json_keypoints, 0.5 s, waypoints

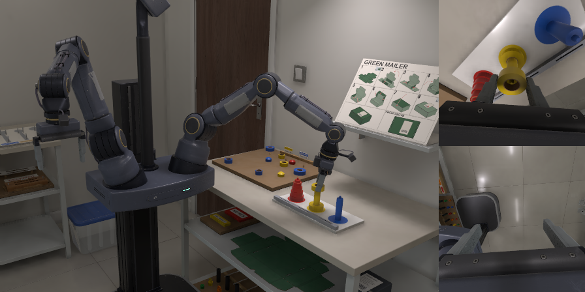R 282 -429 326, 0 0 -100, 0 -100 0, 110. L 485 471 110, -16 -14 -98, 67 -74 0, 48. Base. Camera 1526 -768 754, -77 56 -30, 59 81 1
{"right": {"points": [281.9, -428.9, 446.4, 281.6, -363.7, 326.4, 281.6, -493.7, 326.3]}, "left": {"points": [503.5, 487.5, 227.6, 507.8, 445.8, 110.0, 462.0, 496.6, 110.3]}, "base": [0.0, 0.0, 0.000]}

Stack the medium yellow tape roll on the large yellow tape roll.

{"right": {"points": [282.3, -429.0, 446.3, 282.0, -363.6, 326.5, 281.9, -493.6, 326.1]}, "left": {"points": [503.4, 487.5, 166.3, 504.3, 449.7, 48.7, 464.8, 492.9, 49.1]}}
